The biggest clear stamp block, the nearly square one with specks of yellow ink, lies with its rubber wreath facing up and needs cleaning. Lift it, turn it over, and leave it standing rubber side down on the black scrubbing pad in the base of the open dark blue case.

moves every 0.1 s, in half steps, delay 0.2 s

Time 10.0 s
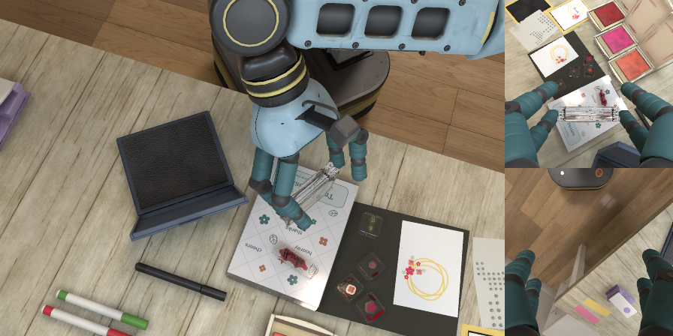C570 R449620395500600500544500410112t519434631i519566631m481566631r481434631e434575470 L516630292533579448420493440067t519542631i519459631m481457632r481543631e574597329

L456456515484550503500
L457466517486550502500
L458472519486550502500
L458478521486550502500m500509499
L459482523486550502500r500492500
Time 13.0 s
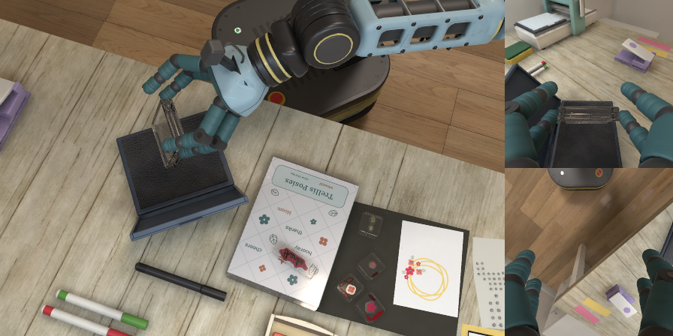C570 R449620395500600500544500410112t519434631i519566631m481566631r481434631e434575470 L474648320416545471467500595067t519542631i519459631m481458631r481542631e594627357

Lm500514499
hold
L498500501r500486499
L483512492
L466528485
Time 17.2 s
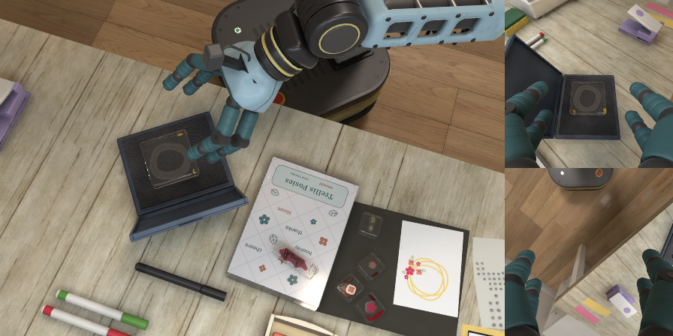C570 R450620395500600500544500410112t519434631i519566631m481566631r481434631e434575470 L482648321428564475467500594086t519552631i519449631m481449631r481552631e595624355

L503488503
hold
hold
hold
hold
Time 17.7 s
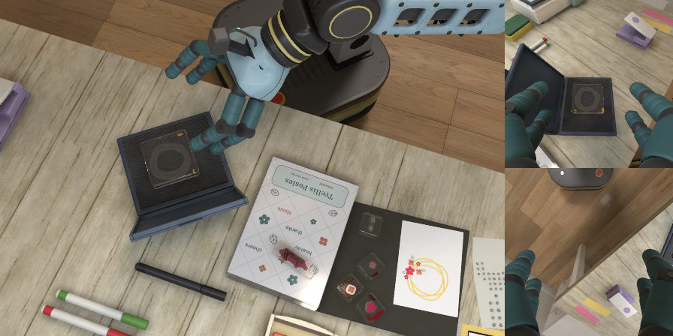C570 R450620395500600500544500410112t519434631i519566631m481566631r481434631e434575470 L483645322428564475467500594086t519552631i519449631m481449631r481552631e595624355

hold
hold
hold
hold
hold
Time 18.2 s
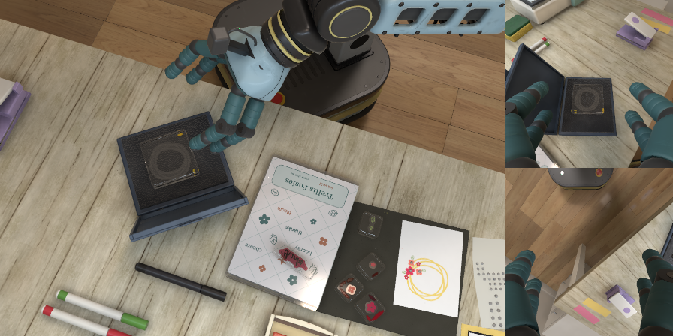C570 R450620395500600500544500410112t519434631i519566631m481566631r481434631e434575470 L483645322428564475467500594086t519552631i519449631m481449631r481552631e595624355

done
